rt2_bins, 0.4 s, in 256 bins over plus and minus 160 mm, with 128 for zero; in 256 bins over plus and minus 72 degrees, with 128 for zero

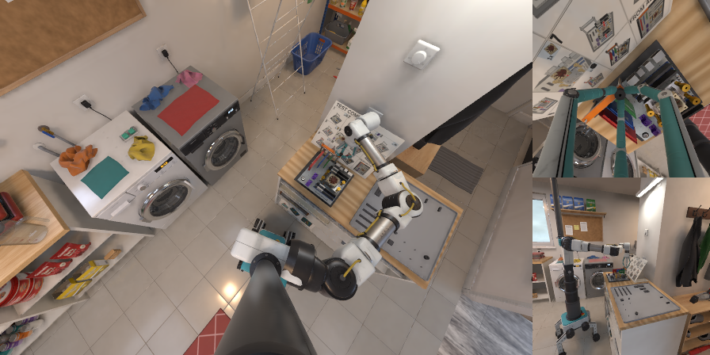R 670 -211 129, 0 0 -100, -100 7 0, 15, tips 0 -16 199, 11 6 199, -12 6 199. Base. Camera 38 13 1063, 33 14 -93, 37 -93 0

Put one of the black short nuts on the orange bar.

0 129 128 124 128 128 128 254 128 128 128 128 128 128 128 128 128 128 128 128
